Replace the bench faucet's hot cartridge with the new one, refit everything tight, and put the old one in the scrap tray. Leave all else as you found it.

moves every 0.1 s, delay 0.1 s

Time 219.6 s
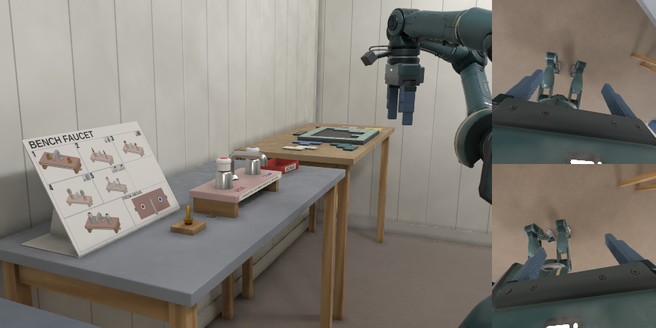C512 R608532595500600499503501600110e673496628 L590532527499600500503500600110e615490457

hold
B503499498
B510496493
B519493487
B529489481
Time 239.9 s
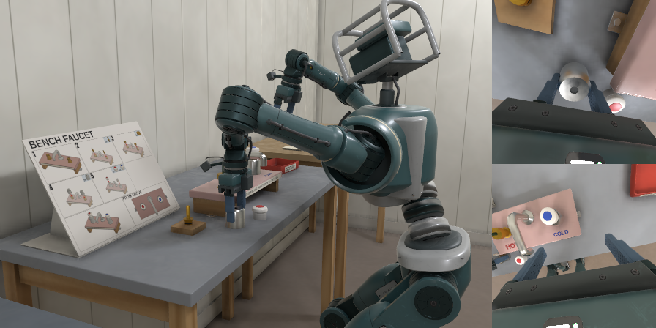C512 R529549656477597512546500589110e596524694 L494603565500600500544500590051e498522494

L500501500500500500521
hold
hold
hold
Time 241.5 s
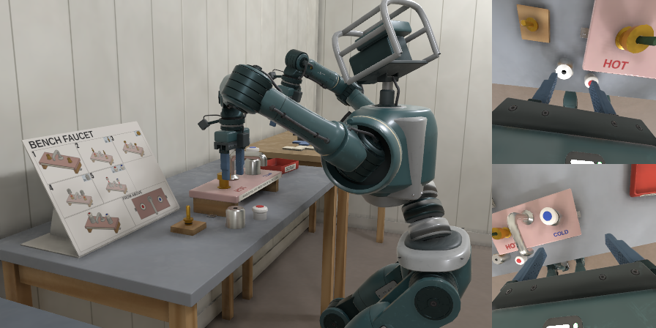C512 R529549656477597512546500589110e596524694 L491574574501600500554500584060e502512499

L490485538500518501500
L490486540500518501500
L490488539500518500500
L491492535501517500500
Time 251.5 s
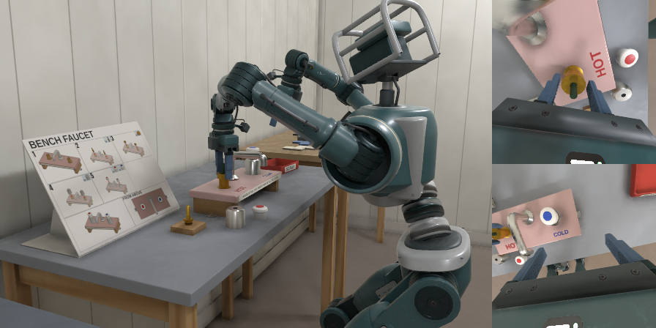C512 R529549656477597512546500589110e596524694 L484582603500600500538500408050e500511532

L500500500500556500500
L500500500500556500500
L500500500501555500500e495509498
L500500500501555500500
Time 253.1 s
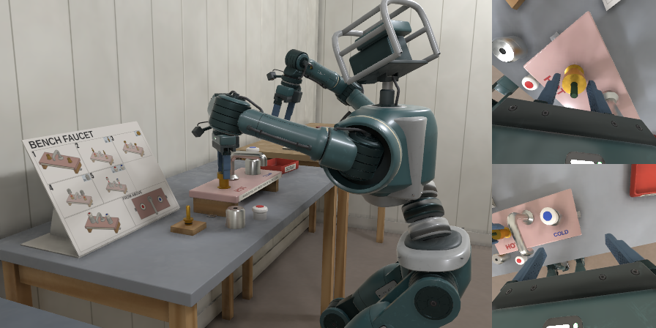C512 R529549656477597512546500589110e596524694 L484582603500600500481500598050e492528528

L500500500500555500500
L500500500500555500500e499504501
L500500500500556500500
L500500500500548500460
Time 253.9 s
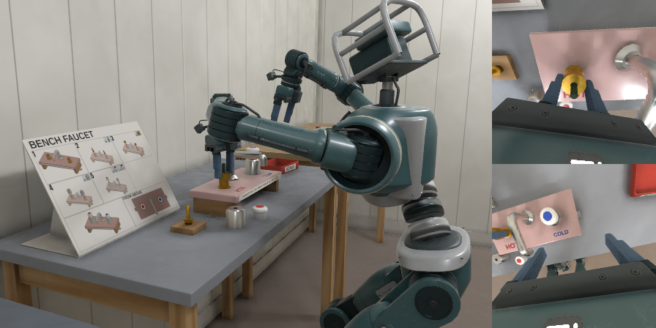C512 R529550656477597512546500589110e596524694 L484582603500600500556500583041e491532528

L501500500500445500490
L501500500500444500500
L500500500499445500500e503491501
L500500500499445500500
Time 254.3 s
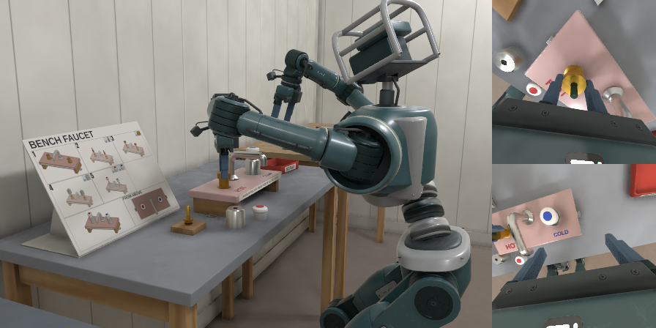C512 R529549656477597512546500589110e596524694 L484582603500600501476499597041e491529528

L500500500499444500500
L501500500499445500500
L501500500499444499500e504489501
L501500500500445499500
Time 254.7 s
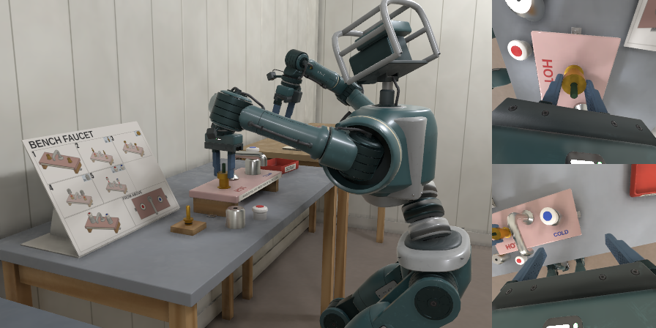C512 R529549656477597512546500589110e596524694 L484582603499600500412499548041e493526528

L500500500500445499500
L500500500499445499500
L500500500499444499500
L500500500500444500500
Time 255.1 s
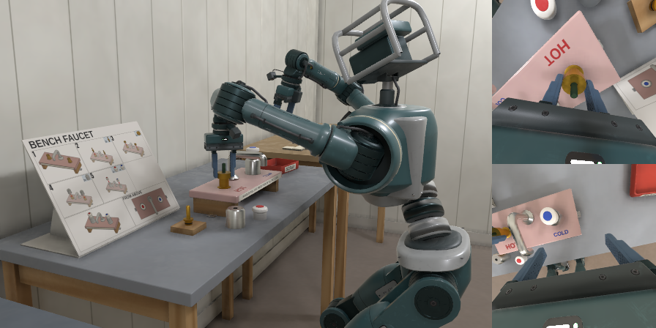C512 R529549656477597512546500589110e596524694 L484582603500600500406500467041e494521529

L500500500500444500500e506488501
L500500500500445500500
L500500500500445500500
L500500500500444500500
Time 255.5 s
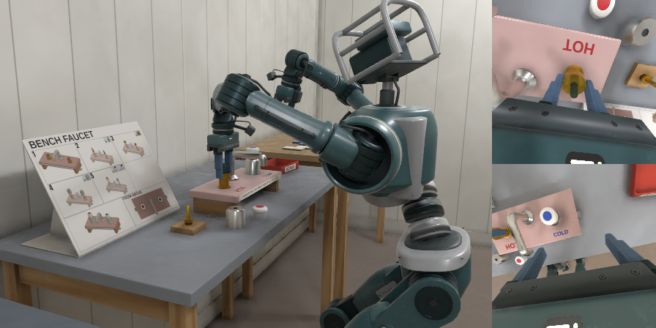C512 R529549656477597512546500589110e596524694 L484582603500600500462500408040e496517530

L500500500500445500500
L500500500500445500500
L500500500499445500500e509486505
L500500500499445500500
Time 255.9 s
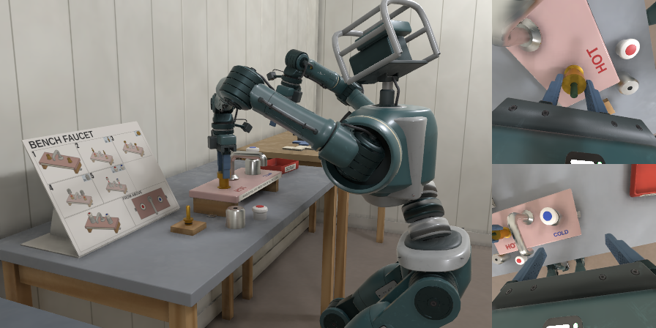C512 R529549656477597512546500589110e596524694 L484582603500600500543500410040e499513531

L500500500500445500500
L500500500499448500500
L500500500499468500500
L500500500500489500500
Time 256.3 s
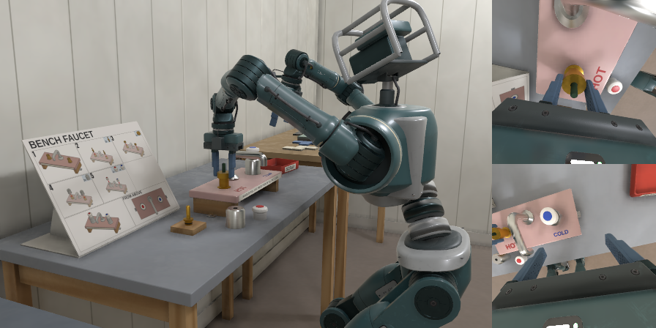C512 R529549656477597512546500589110e596524694 L484582603500600500594500465041e503507533

hold
hold
L500500500500523499510
L500500500500546499500
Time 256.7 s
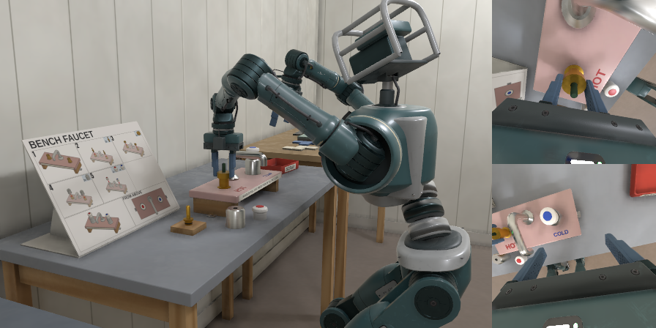C512 R529549656477597512546500589110e596524694 L484582603500600500593500464041e503506534

L500500500500555500500
L500500500501555500500
L500500500501555500500e494509496
L500500500500556500500
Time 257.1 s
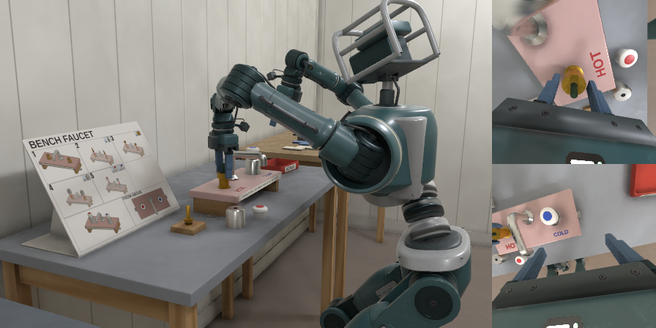C512 R529549656477597512546500589110e596524694 L484582603500600500538500408050e499512531

L500500500500555500500
L500500500501555500500
L500500500501556500500
L500500500500556500500
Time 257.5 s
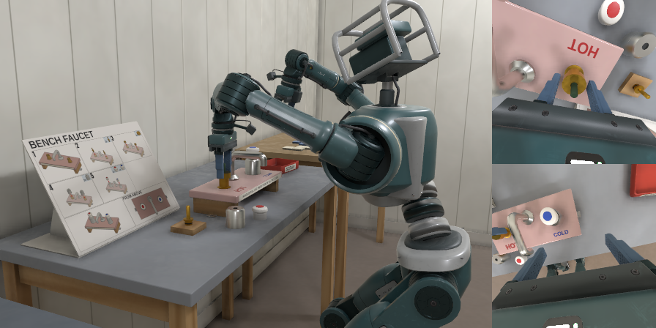C512 R529549656477597512546500589110e596524694 L484582603500600500457500410050e497517530

L500500500500555500500e496508499
L500500500501556500500
L500501500501555500500
L500501500500555500500
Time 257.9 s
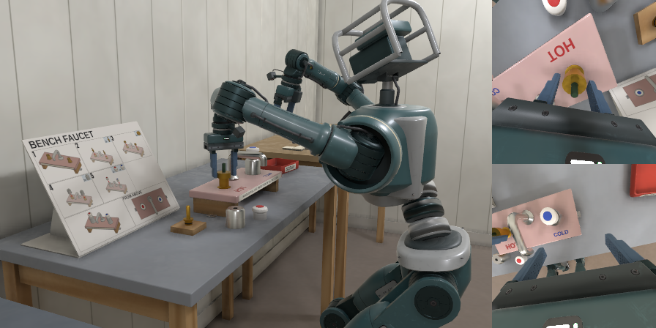C512 R529549656477597512546500589110e596524694 L484582603500600500404500472050e494521529

L500500500500556500500
L500500500501555500500e498506499
L500500500500555500500
L500500500500555500500
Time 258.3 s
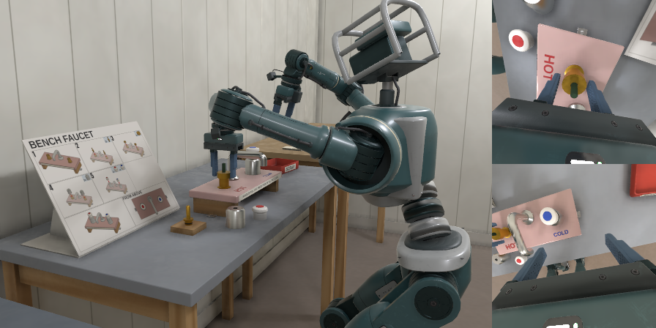C512 R529550656477597512546500589110e596524694 L484582603500600500415500552050e493525528

L500500500500555500500
L500500500500556500500
L500500500501556500500e498505499
L500500500501554500500
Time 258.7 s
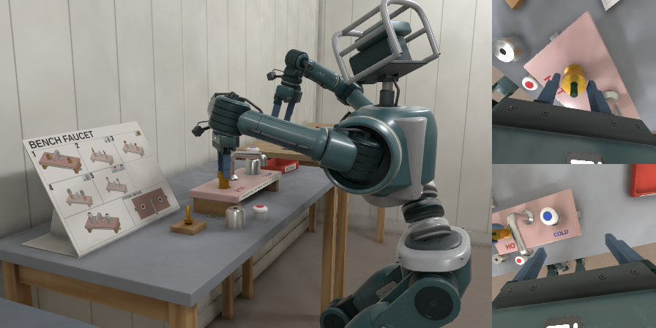C512 R529549656477597512546500589110e596524694 L484582603500600500481500598050e492529528

L500500500500556500500
L500500500500556500500
L500500500500556500500
L500500500500547500460
